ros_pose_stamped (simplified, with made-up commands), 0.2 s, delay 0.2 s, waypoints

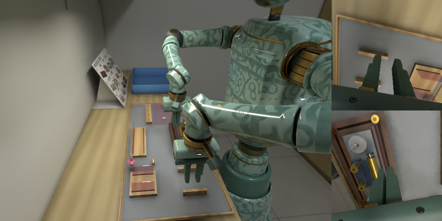R 393 18 110, -1 0 -100, 100 -1 -1, 2. L 397 328 135, -1 1 -100, 100 -1 -1, 20. Base. Camera 528 703 570, -11 -86 -49, -99 11 3
right_pose: {position: {x: 0.3934, y: 0.0184, z: 0.1099}, orientation: {x: -0.709, y: -0.705, z: 0.002, w: 0.002}}
right_gripper: {position: 0.0019}
left_pose: {position: {x: 0.3970, y: 0.3276, z: 0.1345}, orientation: {x: -0.710, y: -0.705, z: 0.001, w: 0.004}}
left_gripper: {position: 0.0198}
base: {forward: 0.0000, left: 0.0000, turn_left: 0.000}

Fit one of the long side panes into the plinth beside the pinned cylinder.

right_pose: {position: {x: 0.3935, y: 0.0185, z: 0.0751}, orientation: {x: -0.714, y: -0.700, z: -0.003, w: 0.001}}
right_gripper: {position: 0.0000}
left_pose: {position: {x: 0.3970, y: 0.3275, z: 0.1346}, orientation: {x: -0.713, y: -0.702, z: 0.003, w: 0.002}}
base: {forward: -0.0007, left: 0.0003, turn_left: 0.000}
